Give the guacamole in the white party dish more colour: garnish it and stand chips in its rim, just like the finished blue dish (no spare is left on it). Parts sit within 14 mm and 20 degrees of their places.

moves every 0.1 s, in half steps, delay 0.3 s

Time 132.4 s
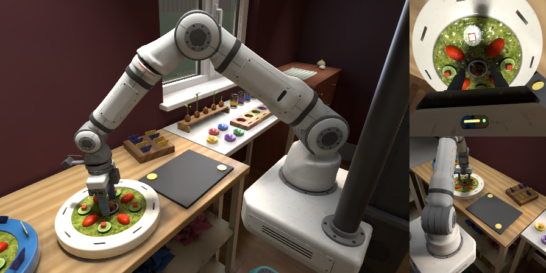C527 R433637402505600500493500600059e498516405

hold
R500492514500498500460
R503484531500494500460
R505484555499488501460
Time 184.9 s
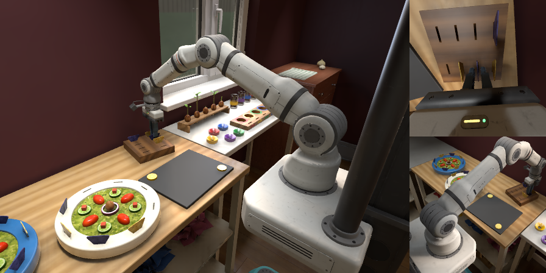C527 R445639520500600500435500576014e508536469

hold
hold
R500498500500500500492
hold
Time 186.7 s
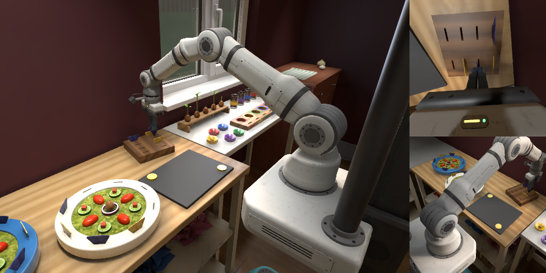C527 R446627516499600500432500573002e511524464

R521498389500474500500
R520500391500474500500
R520502391499472499500
R521500389499472499500
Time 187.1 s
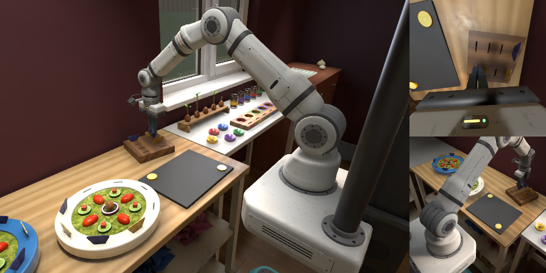C527 R449624498500600500421500562002e513514455

R521502389500474500500
R521500389500474500500
R520502391499474499500
R520502391499474499500
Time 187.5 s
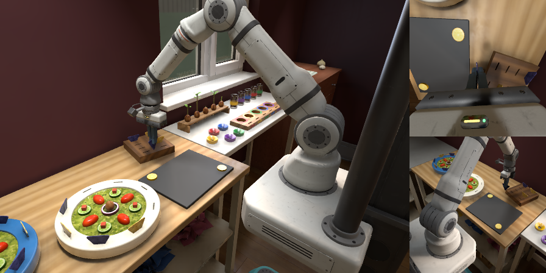C527 R454624472500600500410500543002e516503440

R518502389500474500500
R520500388500474500500
R521500389499474499500
R520502391497472500500
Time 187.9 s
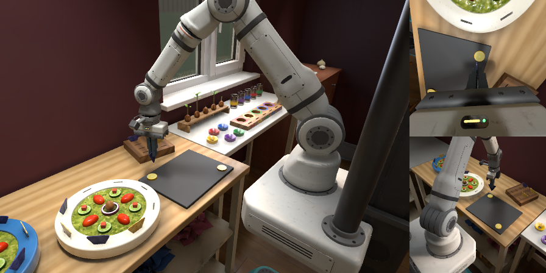C527 R458625449500600500403500525002e518497428

R520506394499472501500
R518508401500476500500
R517510411499480499500
R513514429499482499500
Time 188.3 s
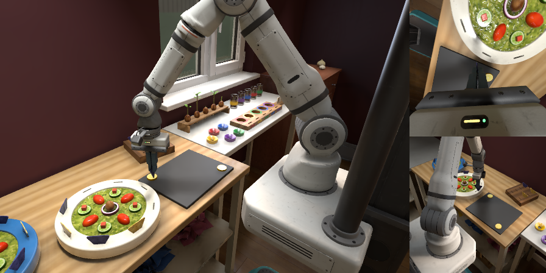C527 R462625426500600500400500506002e519494416

R509516448500486500500
R505514469500492500500
R503512486497496500500
R501508496
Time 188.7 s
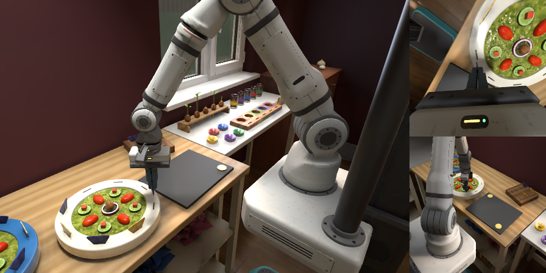C527 R465627410500600500400500492002e519494410

R500502500500498500500
R500500500
R500500500500500500500
R500500500
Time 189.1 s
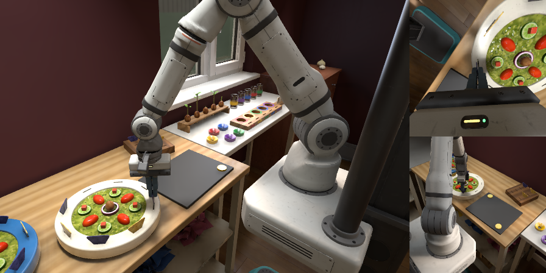C527 R465630405500600500401500488002e518495407

hold
hold
R499502499
R499506499
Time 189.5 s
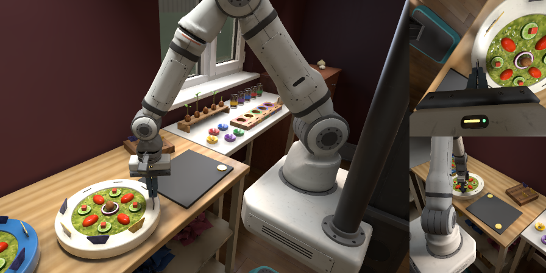C527 R465630405500600500401500488002e518495407

R499508499
R499508499
R500508500
R500510500
hold
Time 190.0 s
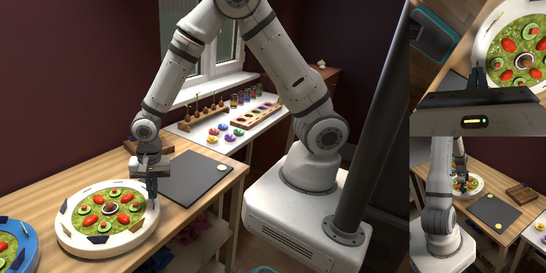C527 R465631405500600500401500488002e517496407

hold
R500500500
hold
hold
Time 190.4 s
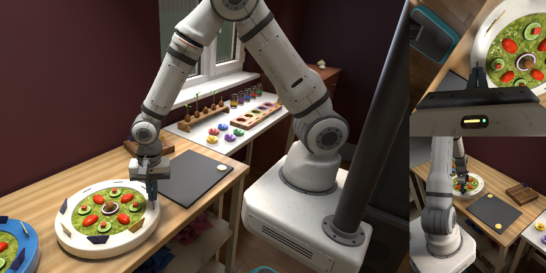C527 R465633405500600500401500488002e516497407

R500504500
R500510500
R500516500
R500520500
R500516500
R500512500
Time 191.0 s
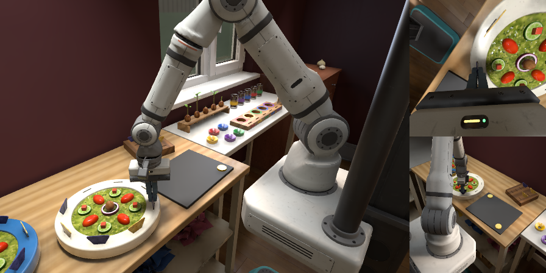C527 R465635405500600500401500488002e514498407

hold
hold
hold
R500500500500500500512
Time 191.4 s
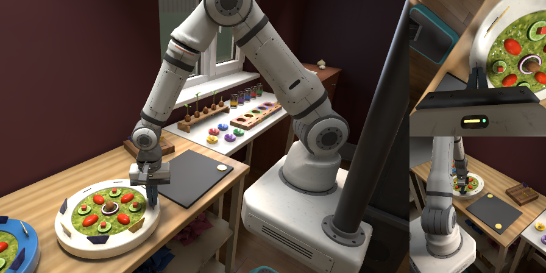C527 R465638405500600500401500488002e513499407

hold
hold
hold
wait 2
R501496499
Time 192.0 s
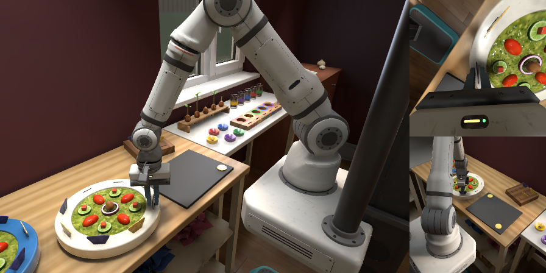C527 R465638405500600500401500488014e512500407

R501480499
R500466500
R500472500
R500488500
hold
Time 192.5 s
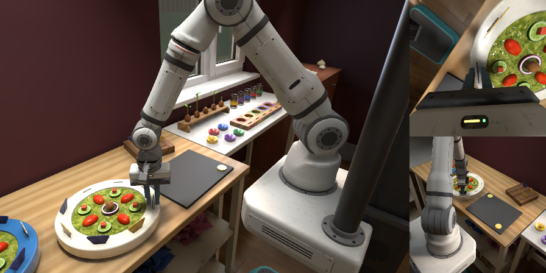C527 R465636405500600500401500488014e514499407

hold
hold
R499492516500504500486
R496484535500510500500
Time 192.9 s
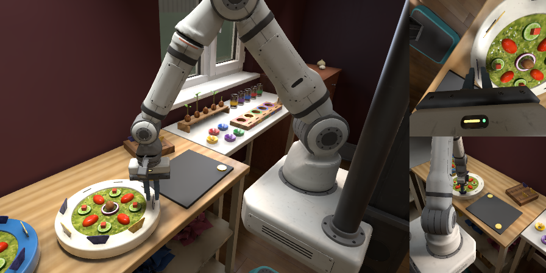C527 R465633405500600500401500488014e516497407

R492482560500516500500
R490488577500522500500
R487494596500526500500
R486498609500528500500
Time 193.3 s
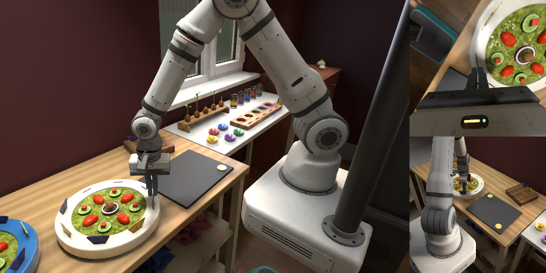C527 R464631410500600500400500492000e517496409

R485498616500528500500
R485500616503530500500
R486502615503530500500
R485502613500530500500
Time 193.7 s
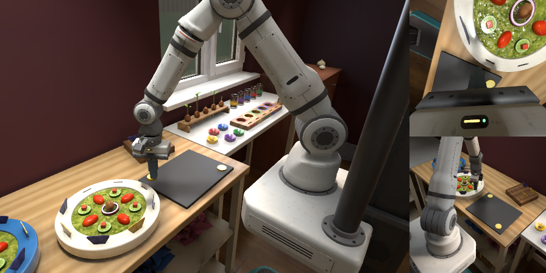C527 R461629433500600499401500514000e517497423

R483502615500530500500
R485502616501530501500
R486502615503528500500
R485502613500528500500
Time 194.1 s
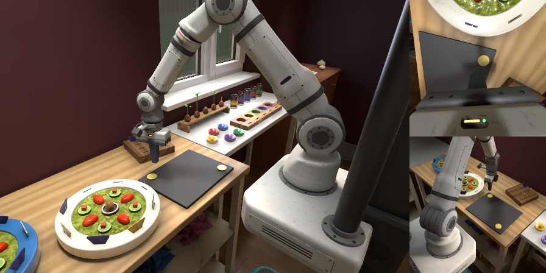C527 R458630457500600499406500535000e515502435

R485502613500530500500
R483502615500530500500
R485504616503528500500
R486506612503528500500
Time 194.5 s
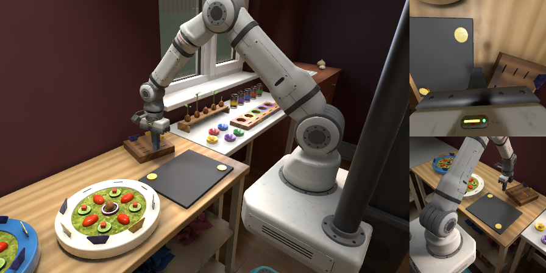C527 R455630481500600499416500554000e514508448

R489508598500526500500
R490510579500522500500
R492512554501514501500
R495512531501508501500
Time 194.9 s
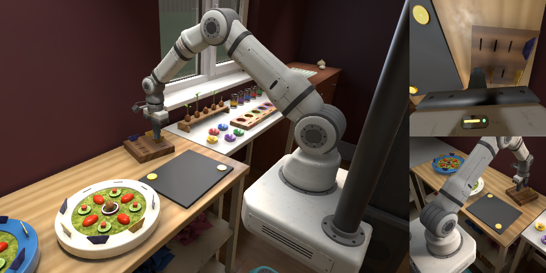C527 R452631504500600499428501570000e513519460

R497508514501504501500
hold
hold
R501498499
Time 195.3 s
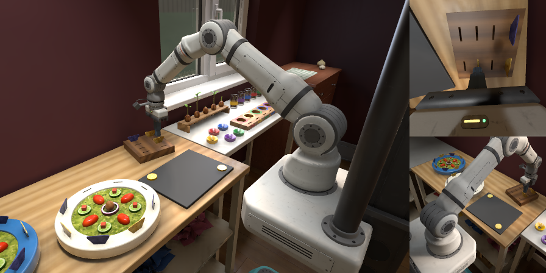C527 R451633513500600500434500575000e512524464

hold
hold
R500500500500500500514
hold
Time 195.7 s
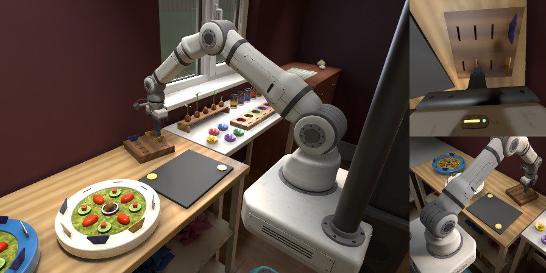C527 R451634513500600500434500575000e512524464

hold
hold
hold
hold
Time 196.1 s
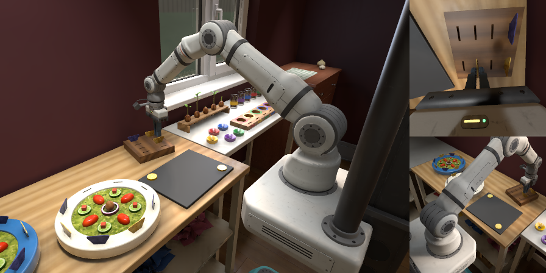C527 R451634513500600500434500575011e512524464

R501504499500502500500
R504514499500506500500
R506522500500506500500
R504526501
R501524501
